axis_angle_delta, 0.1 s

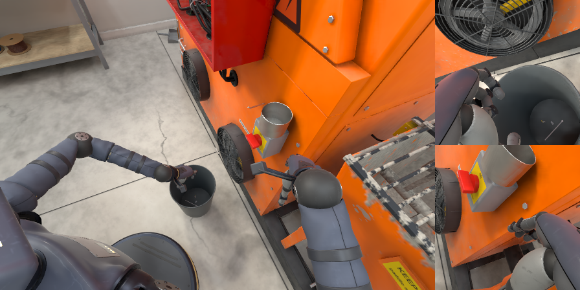R 447 -401 882, 0 0 -100, 100 0 0, 96, tips 15 -12 123, 21 106 124, 4 106 125, -13 107 122, -28 104 102. L 507 -22 433, -9 0 -100, -93 37 8, 33, tips 15 -13 109, 16 -80 111, 7 -44 74, -10 -40 66, -22 -39 60. Camera 155 -305 1406, 53 19 -83, 37 -93 2

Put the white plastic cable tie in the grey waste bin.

done
